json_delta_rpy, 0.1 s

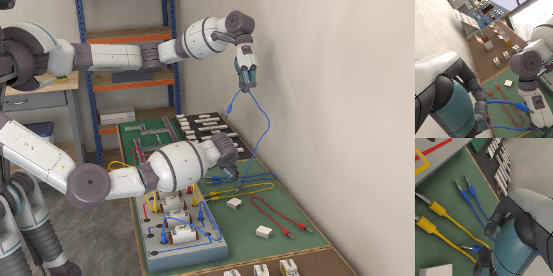R 731 278 54, 40 24 -89, -43 90 5, 11, tips 24 36 133, 26 81 135, 9 54 92. L 754 325 388, 1 -4 -100, -47 88 -4, 0, tips 25 -50 132, 28 -64 134, 9 -56 79. Base. Camera 1005 -1167 843, -24 89 -38, 97 24 -4

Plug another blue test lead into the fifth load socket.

{"right": {"position": {"x": 4.3, "y": 3.2, "z": -6.7}, "rotation": {"roll": 0.2, "pitch": -0.2, "yaw": 0.1}}}
